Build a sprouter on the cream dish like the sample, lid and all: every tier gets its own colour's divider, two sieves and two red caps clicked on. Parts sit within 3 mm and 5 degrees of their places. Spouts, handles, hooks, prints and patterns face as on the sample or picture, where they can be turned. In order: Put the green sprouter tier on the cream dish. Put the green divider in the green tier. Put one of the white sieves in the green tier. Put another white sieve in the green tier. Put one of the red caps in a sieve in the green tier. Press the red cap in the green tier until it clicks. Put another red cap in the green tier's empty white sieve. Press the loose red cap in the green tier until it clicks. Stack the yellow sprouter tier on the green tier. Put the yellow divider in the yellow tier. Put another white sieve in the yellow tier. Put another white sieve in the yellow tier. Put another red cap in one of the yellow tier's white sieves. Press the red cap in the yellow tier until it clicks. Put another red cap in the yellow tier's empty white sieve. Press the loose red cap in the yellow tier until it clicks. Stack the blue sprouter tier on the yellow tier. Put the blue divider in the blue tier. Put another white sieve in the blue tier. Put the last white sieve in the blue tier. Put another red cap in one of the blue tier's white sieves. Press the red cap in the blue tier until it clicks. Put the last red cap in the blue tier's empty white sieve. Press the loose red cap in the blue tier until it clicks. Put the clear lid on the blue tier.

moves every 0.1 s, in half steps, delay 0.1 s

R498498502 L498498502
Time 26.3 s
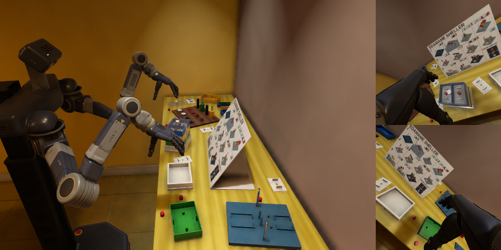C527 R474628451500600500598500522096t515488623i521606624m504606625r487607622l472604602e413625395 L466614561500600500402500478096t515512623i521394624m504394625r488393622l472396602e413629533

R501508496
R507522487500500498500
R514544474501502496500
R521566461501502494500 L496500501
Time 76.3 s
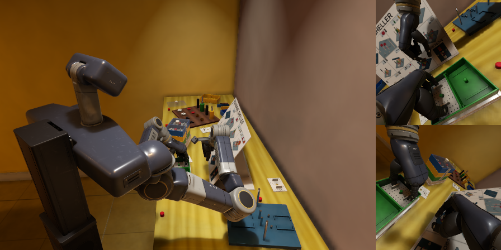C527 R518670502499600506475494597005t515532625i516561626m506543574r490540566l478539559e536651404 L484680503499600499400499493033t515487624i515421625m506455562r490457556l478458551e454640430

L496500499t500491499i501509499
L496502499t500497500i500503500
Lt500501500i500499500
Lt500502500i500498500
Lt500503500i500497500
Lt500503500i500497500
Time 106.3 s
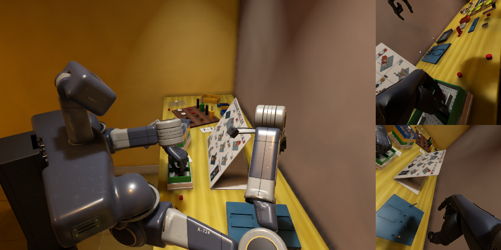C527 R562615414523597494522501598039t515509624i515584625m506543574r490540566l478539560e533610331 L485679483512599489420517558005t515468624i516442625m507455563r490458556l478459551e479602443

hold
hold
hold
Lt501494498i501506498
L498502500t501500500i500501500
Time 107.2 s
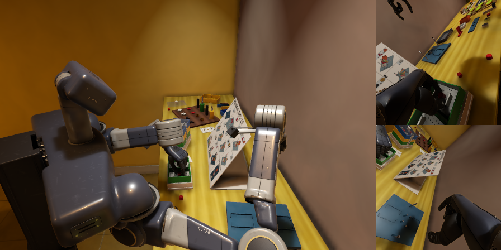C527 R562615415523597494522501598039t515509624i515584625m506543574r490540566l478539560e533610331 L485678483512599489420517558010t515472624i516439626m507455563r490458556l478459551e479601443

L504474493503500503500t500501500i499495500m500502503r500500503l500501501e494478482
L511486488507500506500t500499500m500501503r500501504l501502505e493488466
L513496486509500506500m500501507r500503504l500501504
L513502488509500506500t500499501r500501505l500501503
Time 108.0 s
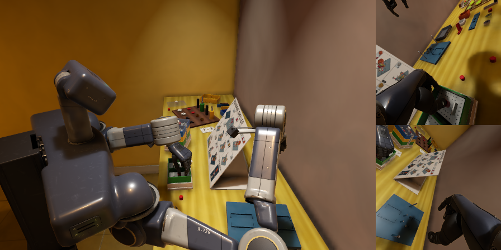C527 R562615414523597494522501598039t515509624i515584625m506543574r490540566l478539560e533610331 L488676480506600495419508558009t516469624i515434626m507457571r490460564l478460557e477596435

L495538503m500500502r500500502l500500502
L495544503t499506501m499500502l500500502
L498544502t499509502m499500502
Lt499512504
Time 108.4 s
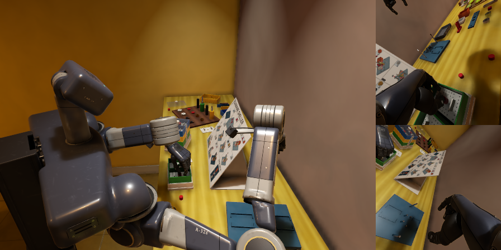C527 R561615414524597494522500598039t515509624i515584625m506543574r490540566l478539560e533610331 L487677481506600496419507558004t516464620i515434626m506457573r490460566l478461559e477597436

Lt499514505m500500501
L501538496t498516506
L501528494t498518506
L503516495t498519506
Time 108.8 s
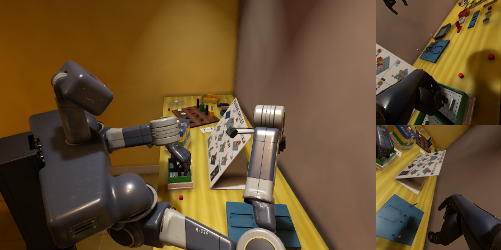C527 R562615414524597494522500598039t515509624i515584625m506543574r490540566l478539560e533610331 L487677481506600496419507558006t516466622i515434626m506457574r490460566l478460559e477597436

L503504497498500498500t498519505
L498492498t498517504e499502494
L494484501t498515502e501510494
L494478501t499506500e501510494
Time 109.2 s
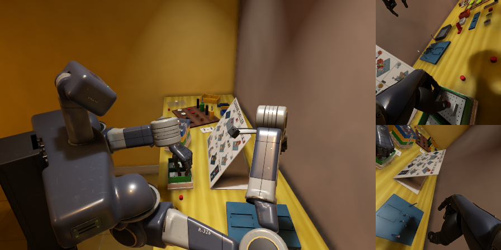C527 R563616415523597494522501598039t515509624i515584625m506543574r490540566l478539560e533610331 L489675480506600496419507558023t514484627i515434626m506457574r490460566l478460559e477597433

L496484499t501492498
Lt501488498
L498498500t501489498
hold
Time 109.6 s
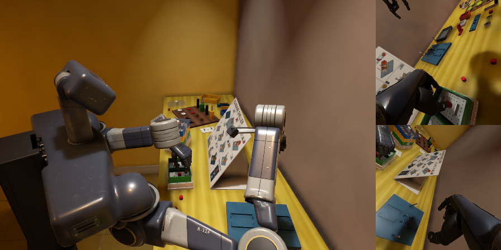C527 R562615414523597494522501598039t515509624i515584625m506543574r490540566l478539560e533610331 L488672480507600495419508558014t515475625i515434626m506457574r490460566l478460559e477597432

L496498499
L497486495500502500500e500510492
L497476487500504500500t500502500i500498500e498516479
L493484466498510498500e494510470
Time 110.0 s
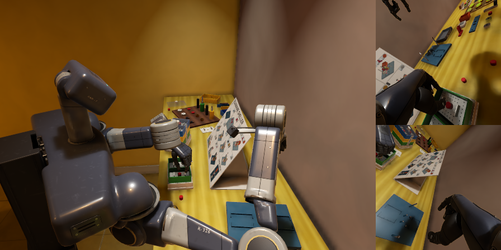C527 R562615415523597494522501598039t515509624i515584625m506543574r490540566l478539560e533610331 L488670479507600495420508559012t515473624i515433626m506457574r490460566l478460559e477599430

L491496445497514495500e490514459
L491504445497514497500e490516461
L492512453497514497500
L492532451497514497500e491502474
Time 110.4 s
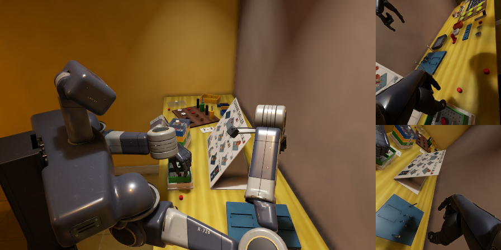C527 R562615414523597494522501598039t515509624i515584625m506543574r490540566l478539560e533610331 L487670467509599492427511567015t515474625i515432626m506457574r490460566l478460559e475601421

L493550445497514497500e491508476
L495558458497512497500e499524487
L494558478e505534497
L495544493e505528503
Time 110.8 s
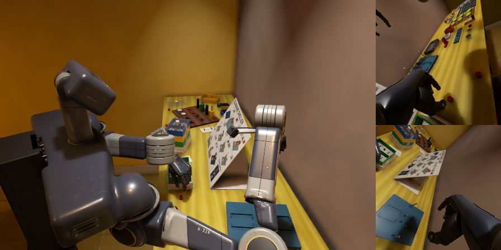C527 R562615414523597494522501598039t515509624i515584625m506543574r490540566l478539560e533610331 L487682458509599490433514573015t515474625i515432626m506457574r490460566l478460559e474606418

L496528499e505518507
L498512502e503506505
hold
hold
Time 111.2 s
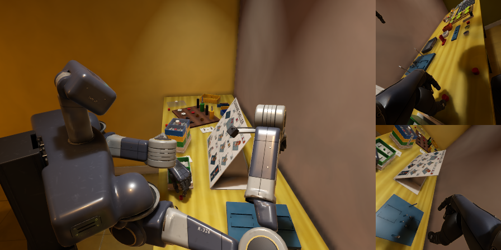C527 R562615414523597494522501598039t515509624i515584625m506543574r490540566l478539560e533610331 L487686458509599490433514573015t515474625i515432626m506457574r490460566l478460559e474608419

hold
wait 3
L496510499
L496520499
L498522502500502500500
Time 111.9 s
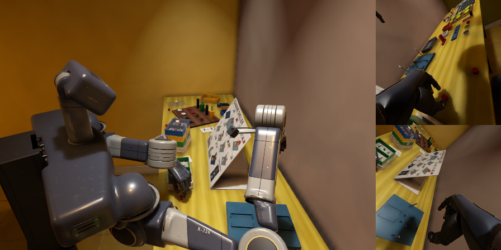C527 R562615414523597494522501598039t515509624i515584625m506543574r490540566l478539560e533610331 L487688458509599490433514573015t515474625i515432626m506457574r490460566l478460559e475609419

L498518502t500495500i500505500
L498514502t500494500i500506500
L498508502i500506500
Lt500495500i500507500
